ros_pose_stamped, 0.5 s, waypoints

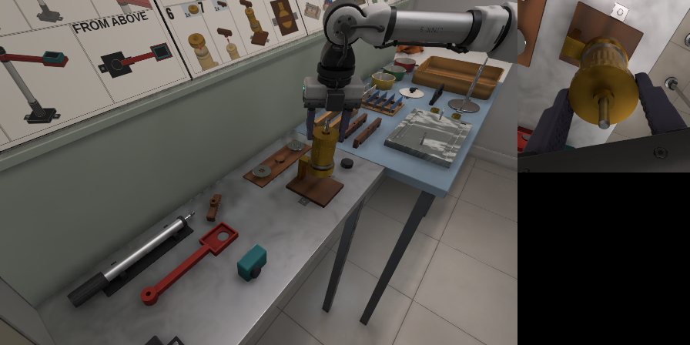R 747 -188 166, 0 0 -100, -89 -45 0, 59. Camera 600 351 501, 40 -66 -63, -86 -50 -2
pose: {position: {x: 0.7473, y: -0.1882, z: 0.1660}, orientation: {x: 0.852, y: -0.523, z: 0.001, w: 0.000}}
gripper: {position: 0.0585}

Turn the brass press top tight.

pose: {position: {x: 0.7483, y: -0.1881, z: 0.1659}, orientation: {x: 0.439, y: -0.898, z: 0.004, w: -0.002}}
gripper: {position: 0.0525}
